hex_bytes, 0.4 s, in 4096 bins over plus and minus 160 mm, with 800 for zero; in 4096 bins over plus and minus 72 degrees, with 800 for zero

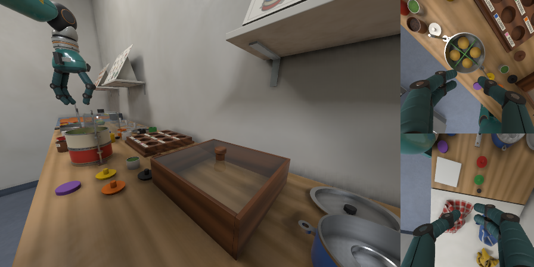R 336 -52 -179, 0 100 -1, 53 1 85, 24, tips 0 -21 145, 12 20 146, -12 20 147. L -416 1 466, 0 100 -1, 100 0 2, 38, tips 0 28 146, 12 -26 146, -12 -27 147. Base. Head 46 14. Camera 230, 0 25 97, 100 0 0

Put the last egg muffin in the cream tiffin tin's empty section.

800800800800800800CEE8008008008008008008008008007FD8088027FA80181BC0A8007C480180082C80B800842800800800800800800
